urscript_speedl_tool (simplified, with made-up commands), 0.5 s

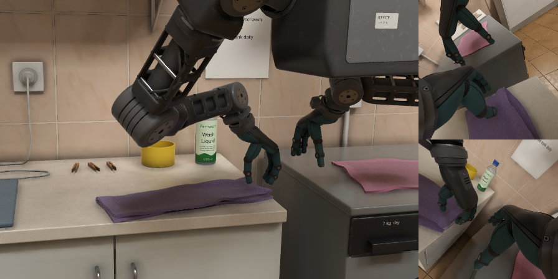R 258 366 1444, -1 100 1, -44 -2 90, 95, tips 15 -8 124, 21 102 125, 4 102 125, -12 103 121. L 139 423 1427, -8 100 -5, -91 -9 -40, 44, tips 15 -17 124, 21 -76 125, 4 -76 125, -13 -77 122. Base. Camera 463, 1 22 98, 100 -3 0

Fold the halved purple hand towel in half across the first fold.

right: speedl(in_tool([0.000, 0.000, 0.000, 0.00, 0.00, 0.00]), a=5)
right: rq_move(1)
right: set_thumb([0.000, 0.000, 0.000])
right: set_index([0.000, 0.000, 0.000])
right: set_middle([0.000, 0.000, 0.000])
right: set_ring([0.000, 0.000, 0.000])
left: speedl(in_tool([-0.026, 0.004, 0.001, -0.07, 0.00, 0.03]), a=5)
left: rq_move(138)
left: set_thumb([0.000, 0.000, 0.000])
left: set_index([0.000, 0.000, 0.000])
left: set_middle([0.000, 0.000, 0.000])
left: set_ring([0.000, 0.000, 0.000])
set_base([0.000, 0.000, 0.000])
